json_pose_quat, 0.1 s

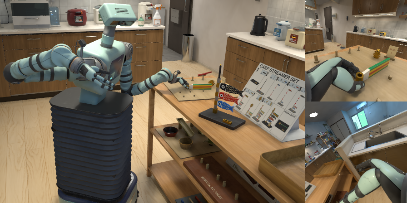R 296 -478 342, 72 57 -39, 53 -82 -21, 81, tips 13 -10 103, 18 89 104, 3 90 105. L 463 416 25, 77 8 -63, 10 -99 0, 14, tips 13 -26 104, 20 -52 105, 5 -52 105. Base. Camera 748 -1523 732, -24 89 -39, 96 27 3
{"right": {"position": [0.296, -0.478, 0.342], "rotation": [0.238, -0.816, -0.179, -0.496], "gripper": 0.081, "thumb": [0.013, -0.010, 0.103], "index": [0.018, 0.089, 0.104], "middle": [0.003, 0.090, 0.105]}, "left": {"position": [0.463, 0.416, 0.025], "rotation": [0.022, -0.901, -0.046, -0.431], "gripper": 0.014, "thumb": [0.013, -0.026, 0.104], "index": [0.020, -0.052, 0.105], "middle": [0.005, -0.052, 0.105]}, "base": [0.000, 0.000, 0.000]}

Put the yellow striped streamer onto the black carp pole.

{"left": {"position": [0.464, 0.416, 0.034], "gripper": 0.000, "thumb": [0.014, -0.045, 0.098], "index": [0.018, -0.042, 0.102], "middle": [0.004, -0.043, 0.102]}}
